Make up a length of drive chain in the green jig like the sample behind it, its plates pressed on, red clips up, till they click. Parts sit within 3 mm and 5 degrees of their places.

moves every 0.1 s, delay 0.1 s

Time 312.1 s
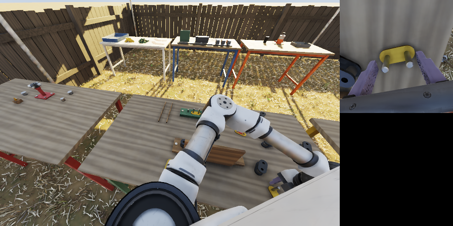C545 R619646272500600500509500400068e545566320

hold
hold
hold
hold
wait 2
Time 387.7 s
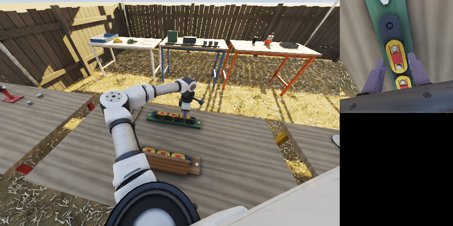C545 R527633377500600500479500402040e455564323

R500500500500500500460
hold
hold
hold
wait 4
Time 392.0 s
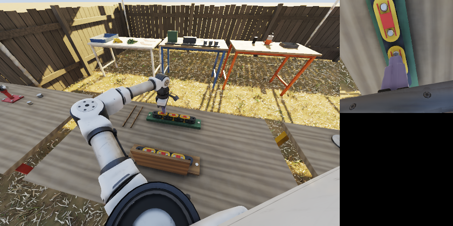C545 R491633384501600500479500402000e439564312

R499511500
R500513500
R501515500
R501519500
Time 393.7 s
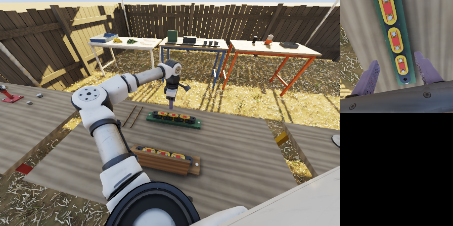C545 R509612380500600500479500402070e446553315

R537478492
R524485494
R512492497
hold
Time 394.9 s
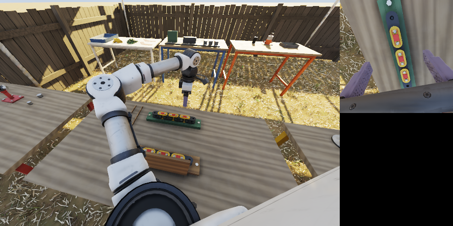C545 R525602377500600500479500402090e456547319

hold
hold
hold
hold
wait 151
done
